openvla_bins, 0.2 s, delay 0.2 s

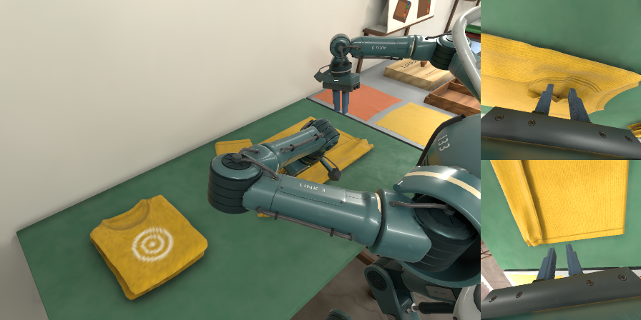R 340 -172 1092, 16 87 47, -63 -28 73, 20. L 134 51 914, -26 52 81, -76 40 -51, 30. Base. Camera 638, -1 -79 -62

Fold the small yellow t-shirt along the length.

128 128 128 128 128 128 47 122 124 134 128 128 128 69 128 128 128
